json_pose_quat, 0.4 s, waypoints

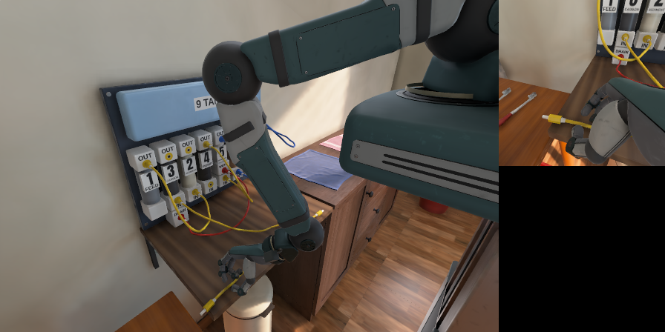R 321 261 34, 0 63 -78, 100 -2 -2, 10, tips 18 29 107, 17 65 108, 6 44 74. Camera 13 476 550, 64 -62 -45, -70 -71 -2
{"arm": {"position": [0.321, 0.261, 0.034], "rotation": [0.241, -0.675, -0.657, -0.233], "gripper": 0.010, "thumb": [0.018, 0.029, 0.107], "index": [0.017, 0.065, 0.108], "middle": [0.006, 0.044, 0.074]}}

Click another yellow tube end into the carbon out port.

{"arm": {"position": [0.315, 0.270, 0.020], "rotation": [0.238, -0.662, -0.672, -0.234]}}
